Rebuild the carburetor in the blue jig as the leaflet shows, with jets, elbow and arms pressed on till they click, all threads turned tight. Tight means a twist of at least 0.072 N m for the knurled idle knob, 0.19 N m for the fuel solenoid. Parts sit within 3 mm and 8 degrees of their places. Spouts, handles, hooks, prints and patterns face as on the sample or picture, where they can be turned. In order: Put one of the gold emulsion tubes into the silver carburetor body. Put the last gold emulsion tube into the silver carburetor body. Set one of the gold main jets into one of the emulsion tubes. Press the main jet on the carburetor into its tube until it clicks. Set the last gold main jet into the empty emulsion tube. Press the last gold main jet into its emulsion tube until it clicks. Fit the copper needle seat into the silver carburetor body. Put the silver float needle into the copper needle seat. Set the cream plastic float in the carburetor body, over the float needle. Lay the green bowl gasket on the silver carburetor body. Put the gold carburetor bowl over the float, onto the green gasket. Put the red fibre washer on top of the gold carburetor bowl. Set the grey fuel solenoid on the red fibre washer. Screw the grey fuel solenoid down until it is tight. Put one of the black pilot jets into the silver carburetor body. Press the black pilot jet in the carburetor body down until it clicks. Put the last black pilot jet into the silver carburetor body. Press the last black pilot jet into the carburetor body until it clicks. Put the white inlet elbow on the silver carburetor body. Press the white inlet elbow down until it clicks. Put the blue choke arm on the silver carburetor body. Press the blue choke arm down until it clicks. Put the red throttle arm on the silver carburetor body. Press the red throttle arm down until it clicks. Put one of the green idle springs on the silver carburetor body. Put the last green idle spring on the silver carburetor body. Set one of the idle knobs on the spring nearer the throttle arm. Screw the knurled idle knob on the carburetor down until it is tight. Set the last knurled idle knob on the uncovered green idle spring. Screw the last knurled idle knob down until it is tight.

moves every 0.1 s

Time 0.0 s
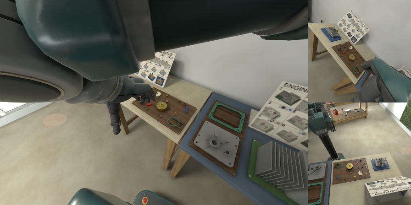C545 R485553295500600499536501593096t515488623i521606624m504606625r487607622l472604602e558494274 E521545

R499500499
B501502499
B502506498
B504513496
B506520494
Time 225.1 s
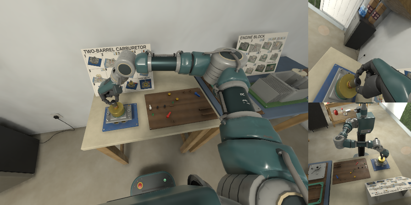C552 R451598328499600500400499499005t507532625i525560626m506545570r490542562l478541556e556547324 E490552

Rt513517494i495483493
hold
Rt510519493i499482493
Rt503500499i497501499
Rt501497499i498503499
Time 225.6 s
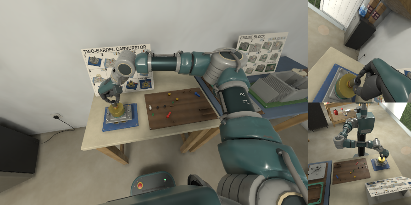C552 R451599328499600500400499499009t516529625i516563626m506545570r490542562l478541556e556547324 E490552

Rt500495500i499505500
Rt498497500i502503500
R499500499t493499500i508501500
Rt487504500i512497500
Rt486507500i513494500
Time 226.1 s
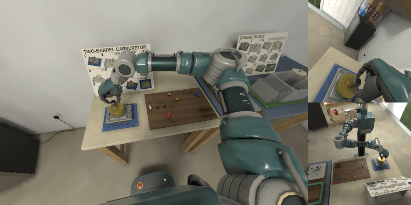C552 R451599328499600500400499499015t508525624i523567625m506545570r490542562l478541556e556547324 E490552

Rt492508500i508492500
Rt502511499i500489498
Rt510515498i493484496
Rt513516497i491483494
Rt514510498i492486495
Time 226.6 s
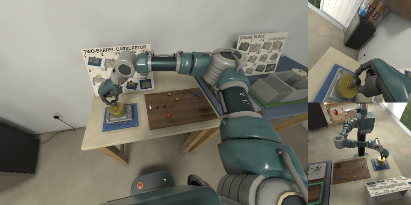C552 R451599328499600500400499499001t503535624i528558625m506545570r490542562l478541556e556547324 E490552

Rt514511498
Rt515512497i494486494
Rt514514496i494485493
Rt514515495
Rt513516494i494484493
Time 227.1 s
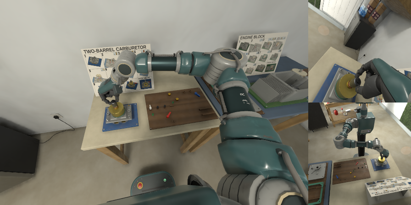C552 R451599328499600500400499499007t508531625i523562626m506545570r490542562l478541556e557547324 E490552

hold
Rt511518493i497482493
hold
Rt503498500i499502500
Rt501495500i500505500
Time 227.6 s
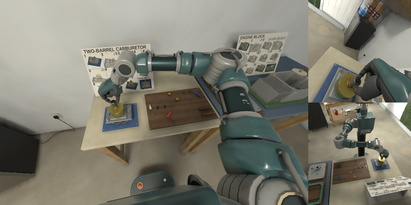C552 R451599328499600500400499499010t515529624i515563625m507545570r490542562l478541556e557547324 E490552

Rt500495500i501505500
Rt495497500i505502500
Rt489502500i511498500
Rt485506500i513494500
Rt489508500i510493500
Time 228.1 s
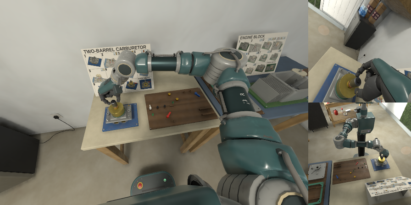C552 R451599328499600500400499499015t508526624i524566626m506545570r490542562l478541556e556547324 E490552

Rt498510499i503491498
Rt508514498i495487496
Rt513516497i492483494
Rt514510499i492486496
Rt514510498i493487495
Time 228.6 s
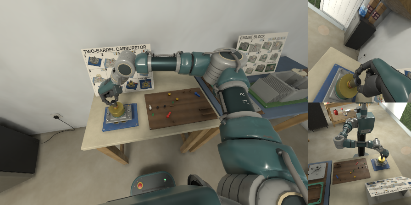C552 R451599328499600500400499499001t503536624i529558625m506545570r490542562l478541556e556547324 E490552

Rt514511497i493486494
Rt514513496i494486493
Rt513514495i493485493
Rt513515494
Rt513517494i495483493
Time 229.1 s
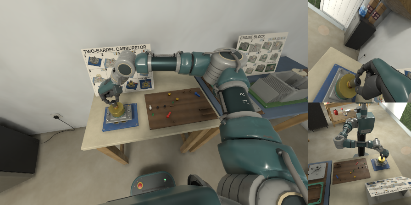C552 R451599328499600500400499499007t509530624i522562626m506545570r490542562l478541556e556547324 E490552

Ri497483494
hold
Rt504499500i496501500
Rt503496500i497504500
Rt502495499i498505499
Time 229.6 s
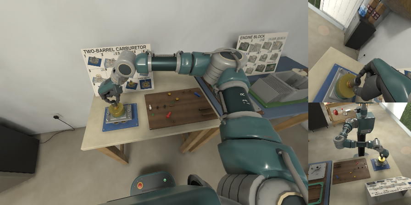C552 R451599328499600500400499499012t515527625i516565626m506545570r490542562l478541556e556547324 E490552

Rt498497499i503503499
Rt491500500i509500500
Rt486504500i513496500
Rt486507500i512493500
Rt494508500i506492500
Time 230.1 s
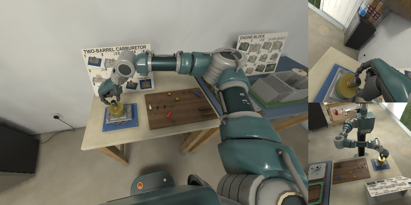C552 R451599328499600500400499499011t502528624i529564625m506545570r490542562l478541556e556547324 E490552

Rt504512499i498488498
Rt512516498i492484495
Rt512516497i491483494
Rt514511499i493487495
Rt514511497i493487494
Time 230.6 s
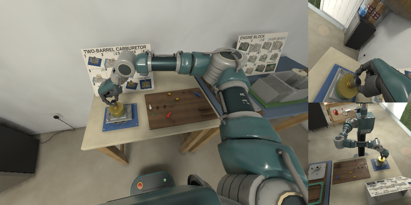C552 R451599328499600500400499499001t503535624i528558626m506545570r490542562l478541556e556547324 E490552

Rt515512497
Rt515513495i493485493
Ri494485493
Rt513515494
Rt513517494i496483493
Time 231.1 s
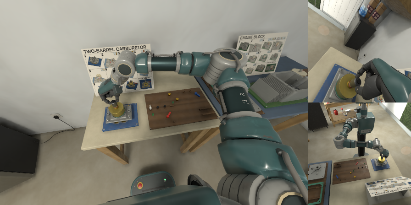C552 R451599328499600500400499498007t509531624i521562625m506545570r490542562l478541556e556548324 E490552

hold
hold
Rt506512496i500488496
Rt505501499i499499499
Rt505495500i498505500
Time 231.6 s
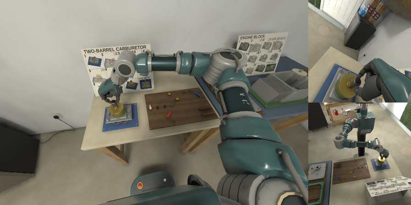C552 R451599328499600500400499498010t511529624i517563625m506545570r490542562l478541556e557548324 E490552

Rt505495500
hold
hold
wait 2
Rt499500500i500501500m500500502r500500502l500500501
Rt499501501r500498504l501498503
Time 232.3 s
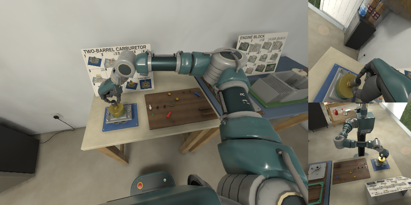C552 R451599328499600500400499499017t516524624i515568625m507544570r490542562l478541556e556547324 E490552

Ri500501500m500500502
R499501498t499504500i500495500m500499503r500499502l501499503
R499502497500500499500t500505500i500495500
Rt500505500i500495500l500500501
Rt500501500i500499500
Rt501514496i502486496m500500499r500500499l500500499
Rt503528489i505472488m500500497r500500497l500500497
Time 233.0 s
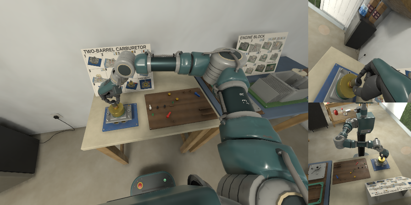C552 R451599327500600500400500499010t515528624i515564626m507543574r490540566l479539560e556547324 E490552

R499500498500504500500t504537483i507464481l501500497
R499500498500511500500t505536483m500500497r500500497
R499500499500516500500t505537483i507464482m500500497r500500497l501501497
R499499499500518500500t507537483i507464481m500500497
R499499499500518500500m500500497r500500497l500500498
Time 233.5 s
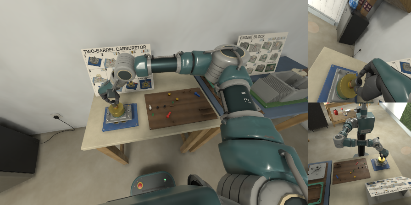C552 R451599327500600500402500519008t511530624i516563625m507544569r490540561l479540555e556545324 E490552

R499500499501518500500m500500497r500500497l500500498
R499499499501518500500t511534485i506468484m500500497l500500498
R499499499500519500500t513537483i507465482m500500497r500501498l500501498e494492500
R500499499500519501500t514537482
R500499499500518500500m500501498r499501499l500501499
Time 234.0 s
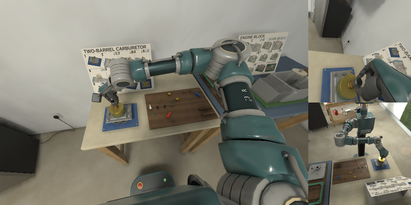C552 R451599327500600500414500550007t509530624i516562625m507544564r491540558l479540552e554541324 E490552

R499499499500518500500i507466482r499501499l500501499
R499499498500518500500
R499499498500515500500
Rt516537482r500502499
hold
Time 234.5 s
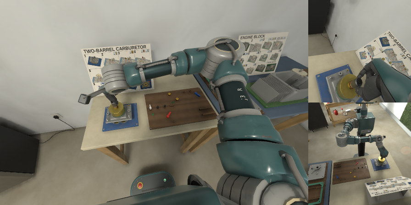C552 R451599327500600500429500571008t508530623i516562625m507545563r490542557l478541551e550540324 E490552

hold
Rt510520494i503482493
R500500498t499500500i500499500r500499500
Rt500499500i500501500
Rt500498500i499501500
hold
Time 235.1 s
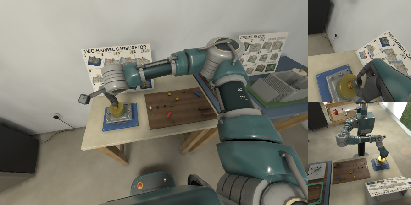C552 R451599327500600500429500571011t507528623i516565626m507545563r490542556l478541551e550540325 E490552

R499501499t501500500
hold
R499500499i500498499
R499496499t508505500i500496499m499499511r500498509l501498508
R499492499t508511498i501490497m499499508r500499507l501498506
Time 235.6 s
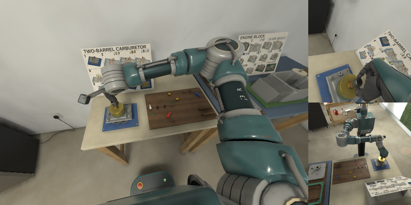C552 R451599327500600500429500571011t509528624i516565625m507544565r490541558l479540553e550540324 E490552

R500484499t506517496i502484495m500500503r500500503l500500503
R502474499501501500500t502520494i502481494m500500497r500500497l500500498e503483497
R512474501501501499500t501515495i502486495r500500497l501500498
R528484506501501499500t501489503i498512504m500500502r500501503l501499503
R541500510501501499500m500500503l500499505
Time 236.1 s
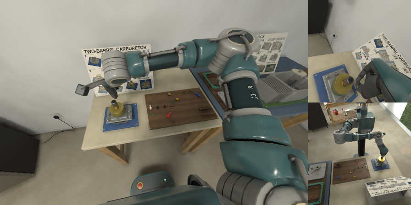C552 R457589329501600501430500572000t514540621i517553622m506543569r490541561l479539556e557535323 E490552

R545517512501501498500i498511503l500500504
R543529511501502498500m500500502r500500502e540515490
R541531511m500500502
R542531510501501498500m500500502r500499501
R543531511502501498500m500500502
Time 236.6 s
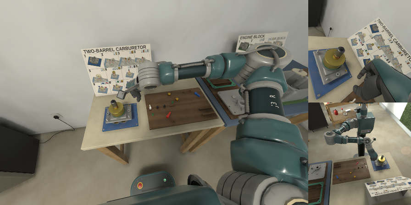C552 R478601335503600502432500573009t515530624i515564625m506543572r490541565l479539560e578543317 E490552

R543531510502501498500e536515481
R543531511501502498500
R539529510
R533527508501501499500
R524522506502501499500
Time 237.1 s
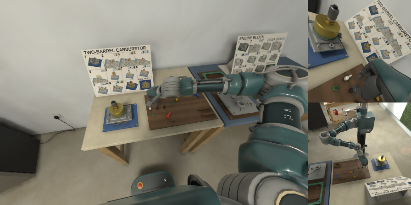C552 R501620341505600505434500575009t515529624i515564625m506543574r490541566l479539560e595552306 E490552

R514517503501501498500
R506510501501501499500
R502505500
R500502499
hold
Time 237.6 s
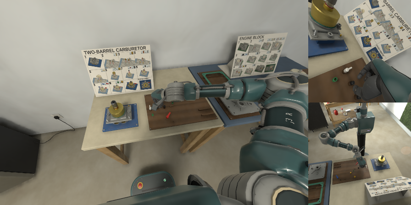C552 R506625343506600506435500576009t515529624i515564625m506543574r490541566l479539560e597555304 E490552

hold
hold
R499506499
R498511498
R499513498
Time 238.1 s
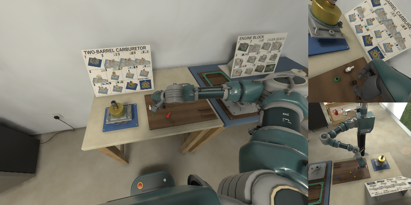C552 R505628342506600506435500576009t515529624i515564625m506543574r490541566l479539560e597556305 E490552

R499511499
R499507499
R499503499
hold
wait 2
Rt499504500i500496500
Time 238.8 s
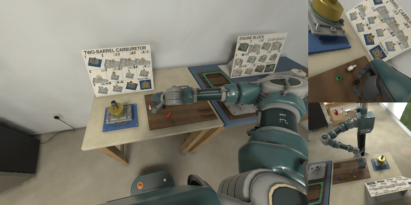C552 R505631342506600506435500576009t515529624i515564625m506543574r490541566l479539560e596558305 E490552

hold
Rt500504500i500495500
Rt500504500i500495500
Rt500504500i500495500
Rt500502500
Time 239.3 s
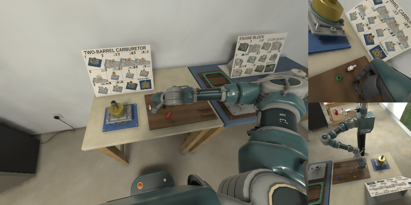C552 R505631342506600506435500576002t515534624i516559626m506543574r490541566l479539560e596558305 E490552

Rt501503499i501496499
Rt501508497i501492497m500500497r500500498l500500498
Rt501511496i502489495r500500497
Rm500500497l501500497
Rt501511497i502489496m500500497r500500497
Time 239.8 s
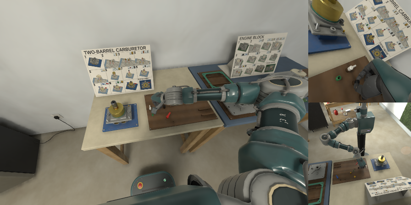C552 R506631342506600506435500576000t515535624i516557625m506544571r490541563l479539558e596558305 E490552

Rm500500497r500500497l501501497
Rm500500497
Rm500500497r500500497l500500498
Rm500500497l500500498
R499496499m500500497r500501497l500500498
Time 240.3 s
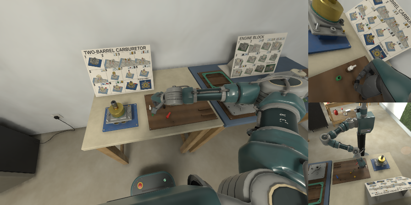C552 R506631342506600506435500576000t515536624i516557625m507544567r490540559l479540554e596558305 E490552

R499489499e501491500
R494482497500501500500m500501497l500501498
R484479494500503500500r499501499
R473480490500505500500
R462481487501507500500
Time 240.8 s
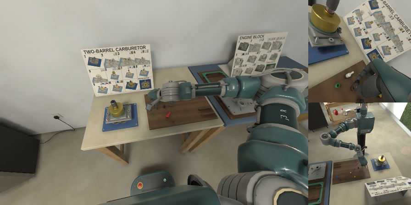C552 R500622341507600506438500578001t515536624i516557625m507545563r490542557l479541551e592554309 E490552

R456483485501508500500r500501499l500501499e460497527
R454486484501508500500e453496527
R454488484501508500500e450497525
R454489484501508500500e447498521
R457490485501508501500e449499516
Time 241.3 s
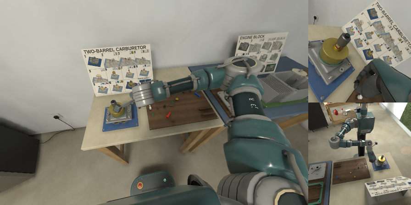C552 R476614333507600506450498587001t515536624i516557625m507545563r490543556l478542551e566552322 E490552

R464494487500508501500e455501511
R474500490500507500500
R485505494501506500500
R493506497501504500500
R498504499
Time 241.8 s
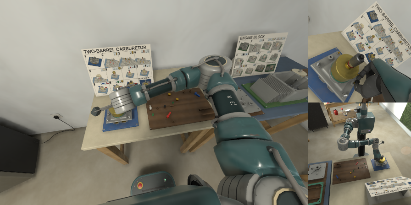C552 R465614329508600506461497592001t515536624i516557625m507545563r490543556l478542551e550554325 E490552

R499502499
hold
R499500499
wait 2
R500500500499500500500
R500502501498500500500
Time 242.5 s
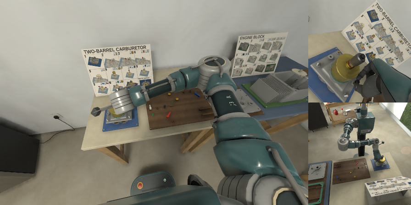C552 R465615329508600506461497592001t515536624i516557625m507545563r490543556l478542551e550554325 E490552

R500503501497500500500
R500503500
R500502500
R500502500
Rt502511497
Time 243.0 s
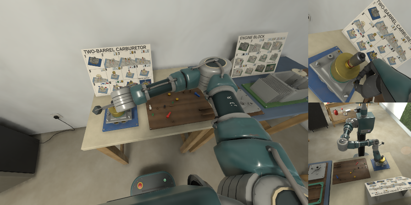C552 R465617330508600503461500592001t515536624i516557625m507545563r490543556l478542551e551555325 E490552

R500501499
R499502498
R499503498
R499503499
R499503499
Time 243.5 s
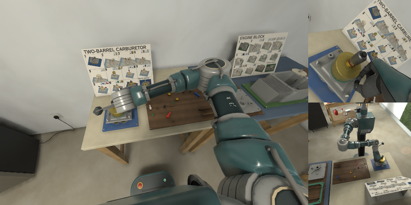C552 R465618330508600503461500592000t515536624i516557625m507545563r490543556l478542551e551556325 E490552

hold
hold
hold
R500500499t501506498i501494498
Rt500499500i500499500
Ri500501500
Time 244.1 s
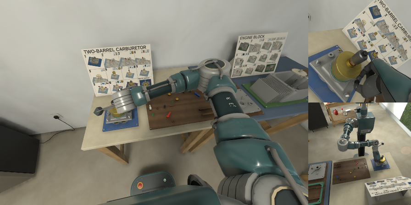C552 R465619330508600503461500592002t515535624i516558625m507545563r490543556l478542551e551556325 E490552

R499500499t500499500i500502500
Rt500498500i500502500
Rt500498500i499502500
Rt500498500m500500501
Rm500500502r500497503l500499501
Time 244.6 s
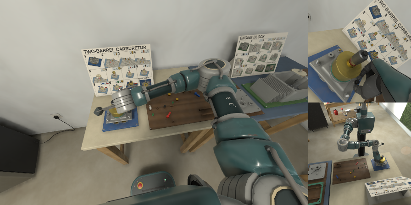C552 R465619330508600503461500592005t515532624i516561626m507545563r490543556l478542551e551556325 E490552

Ri500501500m500499507r500498506l501498505
Rm500499504r500499505l500498504
Rm500499507r500500503l501499506
Rm499500505r500500502
R499498499m499500505r500500502l501499504
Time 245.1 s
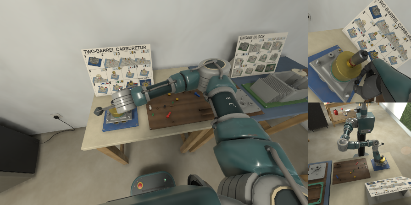C552 R465619330508600503461500592006t515532624i515562626m507543570r490540562l479539557e551556325 E490552

R499495499r500500502l500500502
R499492498r500500502
R500490498m500500501r500500502
R500492499r500500502
R499496499
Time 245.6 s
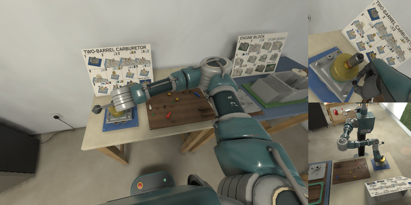C552 R465615330508600503461500592006t515532624i516562626m506543574r490540565l479539559e552555325 E490552

hold
hold
hold
R499500500t500505500i500495500
hold
R499501500t500505500i501494500
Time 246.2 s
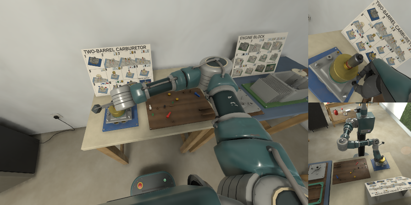C552 R465615330508600503461500592001t515535624i516559626m506543574r490540566l479539559e551555325 E490552

Rt500505500i501494500
R499502499t500505500i501494500
R499502499t500505500
R499504499t500502499i500497499e499499500
R499507499t500507498i501491497m500500499r500500499l500500499
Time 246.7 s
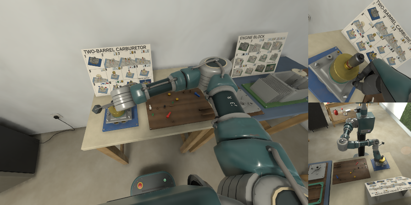C552 R465616330508600503461500592000t515540625i517553626m506543574r490540566l479539559e551555325 E490552

R499509499t501511496i502487495m500500497r500500497l500500497
R500511499t502514495i503485494l501500497
R500515499m500500497r500500497
R500517500m500500497r500500497l501501498
R500517500m500500497l500500498
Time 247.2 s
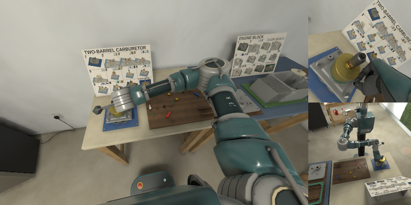C552 R464617331507600504461499592000t513542624i519550625m506543570r490540562l479540556e550556327 E490552

Rm500500497r500500497l500500498
Rm500500497l500500498
Rm500500497r500501497l500501498
R502515502r500500498
R502507502t505506498i499493497m500500501r500500501l500500501
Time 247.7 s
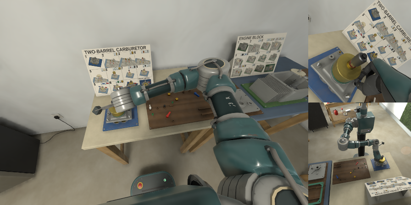C552 R464617331507600504461499592000t511543623i520550625m506544566r490541558l479541553e550556327 E490552

R503499502t504495501i497504500m500500505r500498503l501499504
R506494503t504488501i497513500m500499507r500500506l500499503
R511492502t503488501i497514500m500500506
R521493503501499500500m500501503r500501503l500500502e522491497
R532496506501498499500m500501502r500500502
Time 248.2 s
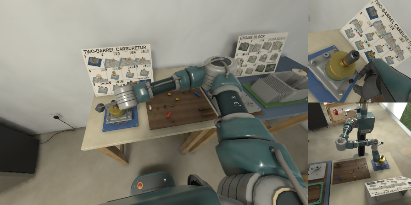C552 R468615331508600503461500592006t515531624i516562625m506543573r491540564l478540556e556553324 E490552

R542501510501498498500t500499500r500500502
R547506512501497498500l500500502
R549508512501496497500e551499480
R550508512501496497500e550498476
R549508512501497498500e548499473
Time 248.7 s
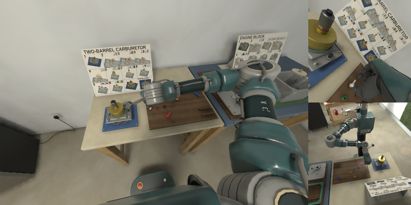C552 R494617338511599506455500589010t515529624i515564625m506544574r491540566l479539559e582552315 E490552

R548509512501497498500e545500470
R543508511502496497500
R535508509502496497500
R523509505501497498500
R513509503
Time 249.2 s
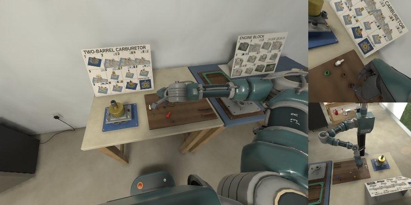C552 R514622344514599508450500587010t515529624i515564625m506544574r491540566l479540559e599553302 E490552

R505507501500499499500
hold
R499501499
hold
hold
hold
